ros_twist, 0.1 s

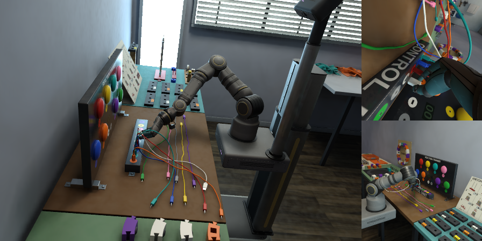R 559 158 71, 88 -2 -47, 1 100 -1, 4, tips 12 28 105, 13 53 105, 6 37 55. Base. Camera 474 1201 734, -7 -88 -48, -99 2 12

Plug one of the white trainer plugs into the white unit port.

twist: {linear: {x: 0.000, y: 0.000, z: 0.000}, angular: {x: 0.00, y: 0.00, z: 0.00}}
gripper: {position: 0.000}
thumb: {thumb_x: -0.001, thumb_y: 0.020, thumb_z: 0.000}
index: {index_x: 0.000, index_y: -0.010, index_z: 0.000}
middle: {middle_x: 0.000, middle_y: 0.000, middle_z: 0.000}
cmd_vel: {linear: {x: 0.000, y: 0.000}, angular: {z: 0.00}}
